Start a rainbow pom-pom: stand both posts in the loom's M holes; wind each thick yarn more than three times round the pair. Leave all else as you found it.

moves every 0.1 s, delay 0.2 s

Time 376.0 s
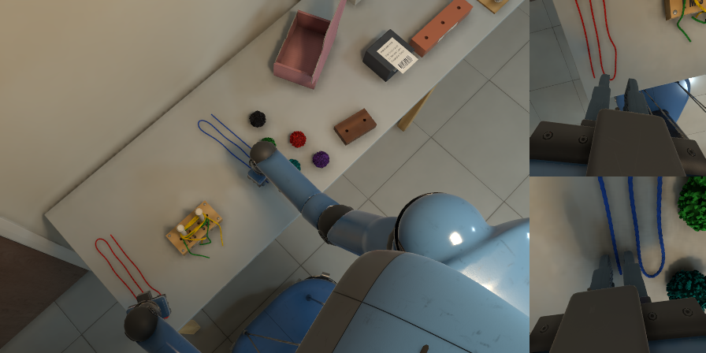C573 R500890371500600500564500577017e545797314 L428851273491596526594500534022e495804207

hold
hold
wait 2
R500491500501499502500
R501480501503496504500
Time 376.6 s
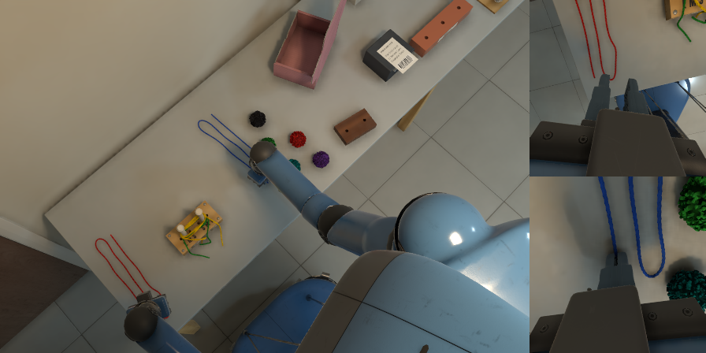C573 R500890371500600500564500577002e545797314 L428851273491596526594500534022e495804207

R501467500505492507500
R501456500507489510500
R500449499508487513500
R499447498508486514500
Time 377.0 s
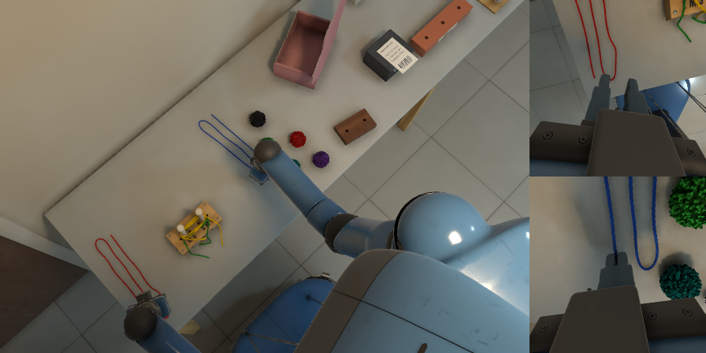C573 R500881371494600505559500580002e551800308 L428851273491596526594500534022e494804207

R497446498508485515500
R495445498507484516500
R494443497506484517500
R494442496505483519500
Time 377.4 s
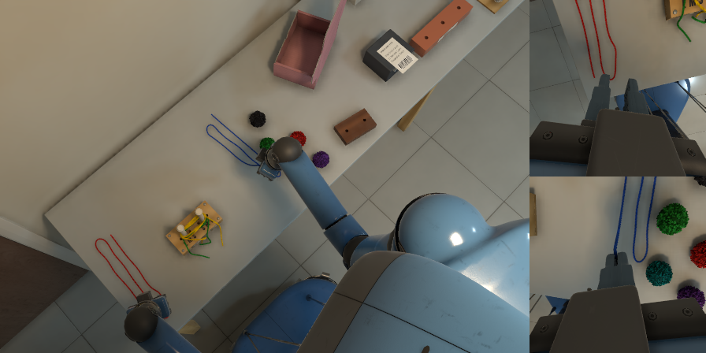C573 R500858370471595513541500591002e560803296 L428851273491596526594500534022e494804207

R494443494504483520500
R493443493503483520500
R493443492502483521500
R494444492500483522500
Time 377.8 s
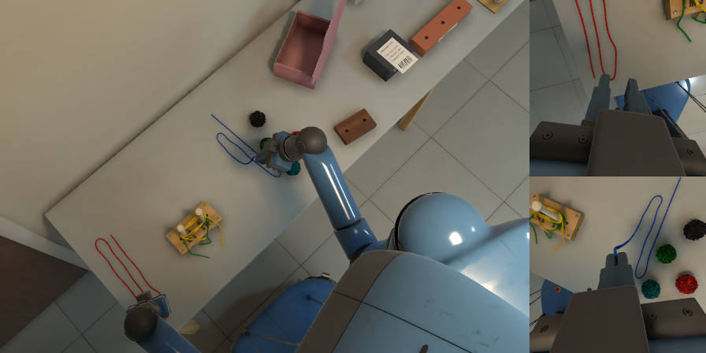C573 R497833368443582510517500598002e564804292 L428851273491596526594500534022e494804207

R494445491499482521500
R495444490498482521500
R495443489496482521500
R496442487494482520500
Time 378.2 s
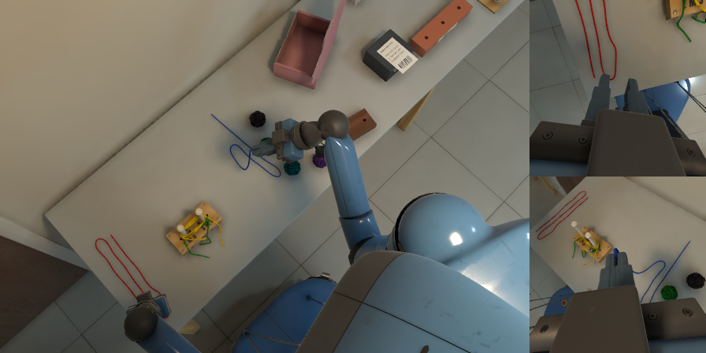C573 R494808364420560493491500600002e563803298 L428851273491596526594500534022e495804207

R497438485493483519500
R498434484493484518500
R499432482493486516500
R501433480494489513500
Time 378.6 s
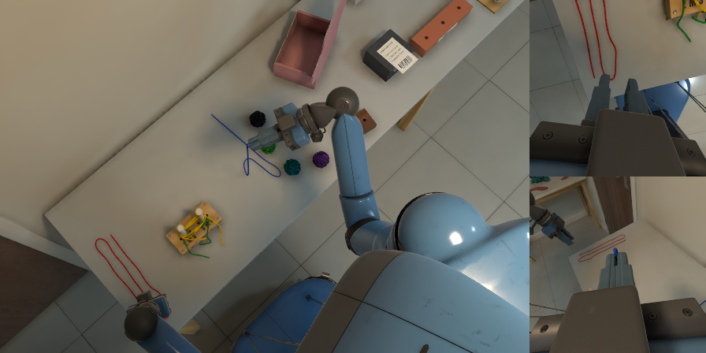C573 R493782359411533467465500594002e561801310 L428851273491596526594500534022e495804207

R502434479495492509500
R502434478496494506500
R503435477497495505500
R504435477497495504500
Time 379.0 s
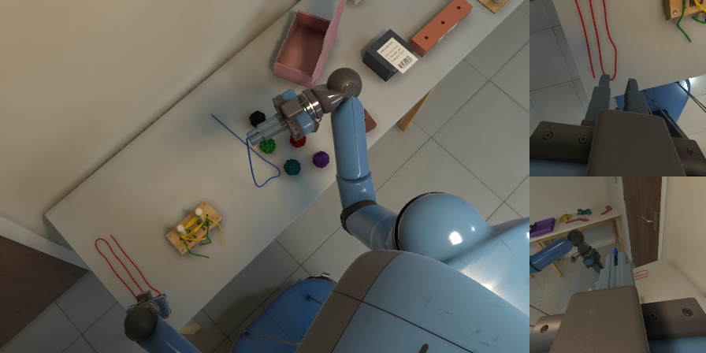C573 R493752350414512450450499587002e558797320 L428851273491596526594500534022e495804207

R504436477497496503500
R503436477498497502500
R502436476498498502500
R501436476498498503500
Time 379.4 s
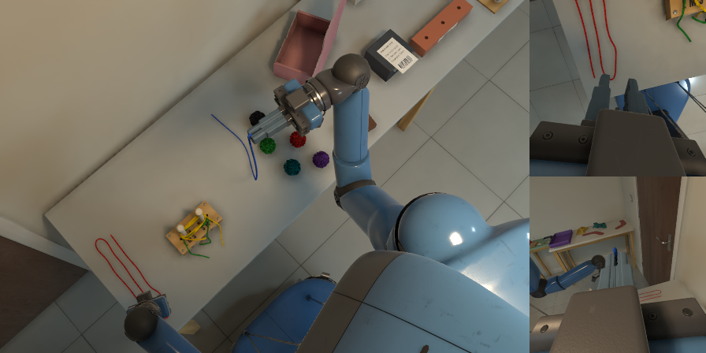C573 R495724340417506444444500583002e554789334 L428851273491596526594500534022e495804207

R499436476498498503500
R497436476498498502500
R493436477498498502500
R488436479
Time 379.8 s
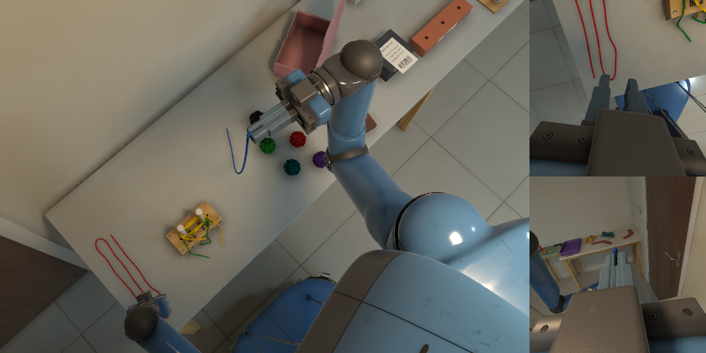C573 R495696329419503441441499581002e547773351 L428851273491596526594500534022e495804207

R478439482
R467444486498499501500
R454457494
R443471502499500502500
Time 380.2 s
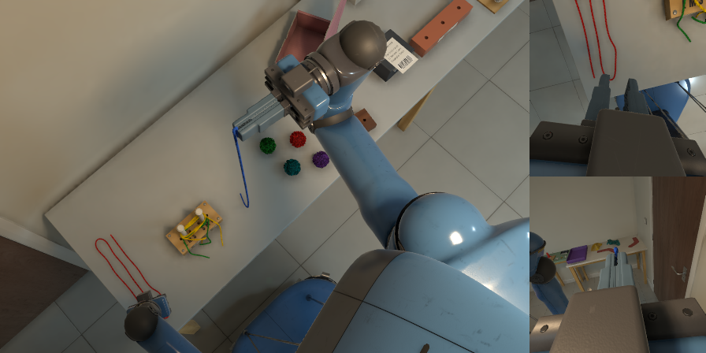C573 R490669320420502440440499580002e533748363 L428851273490596526594500534022e495804207

R438484504
R438495503499501501500
R441501499
R444506496499501500500
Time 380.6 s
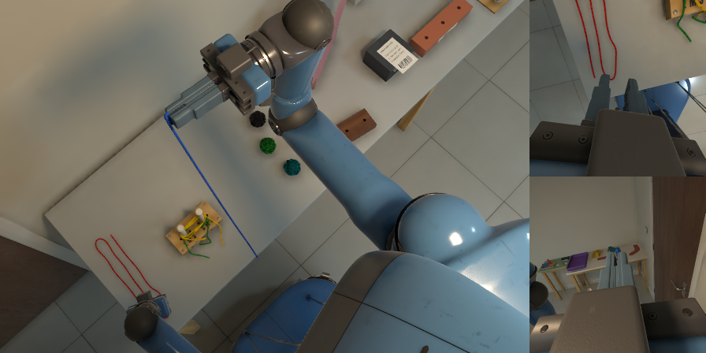C573 R467656319422500438438499578002e513736356 L428851273491596526594500534022e495804207

R451517504
R460529517
R479536530499500501500
R500537539
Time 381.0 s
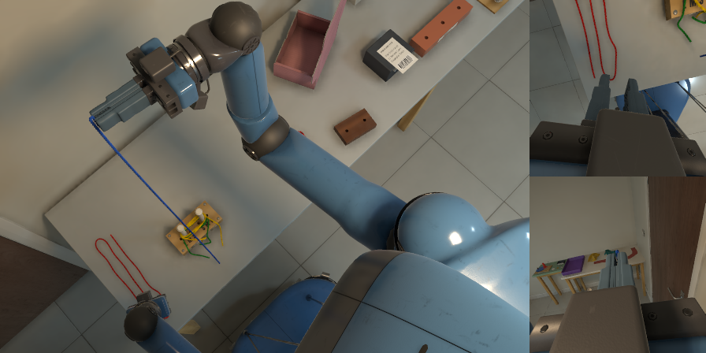C573 R443659319422499438438500578002e502738345 L428851273491596526594500534022e495804207

R519525546
R532511547
R539508543
R542514536
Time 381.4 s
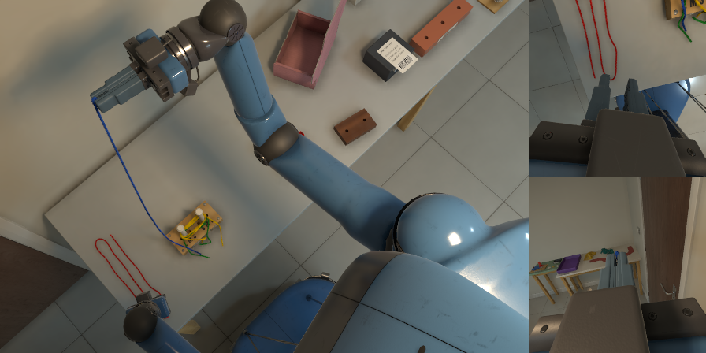C573 R440674335422498438438500578002e509748348 L428851273491596526594500534022e495804207

R542525522
R541534507
R535538487 L500500500
R526538468
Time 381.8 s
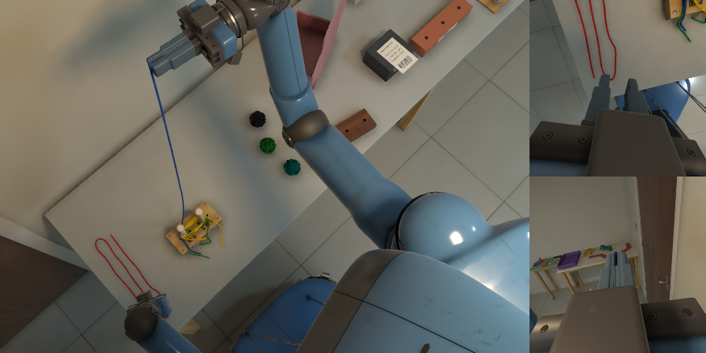C573 R459681351421498438438500579002e524753356 L428851273491596526594500534022e495804207

R511529453
R497519443
R484512441
R473507444
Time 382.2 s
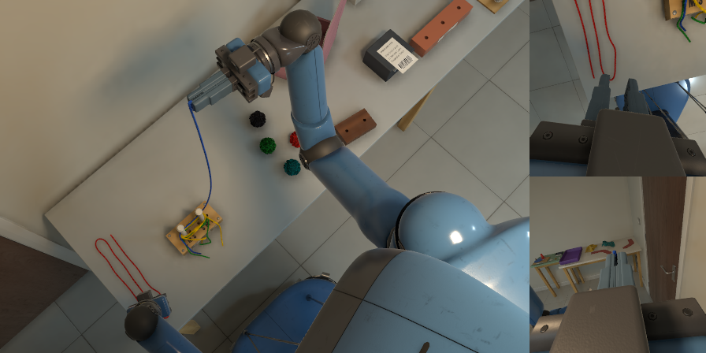C573 R470696340421497438438500579002e532771348 L428851274491596526594500534022e494804207

R464503451
R458501457
R453503464
R451506471
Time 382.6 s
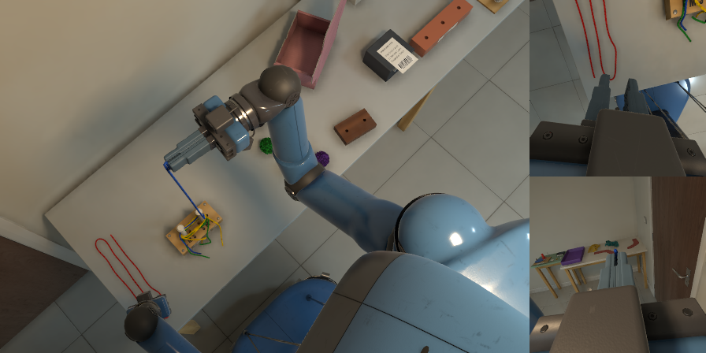C573 R459700316422498438438500578002e523777334 L428851273491596526594500535022e494804207

R460508481
R472508491
R485505498
hold
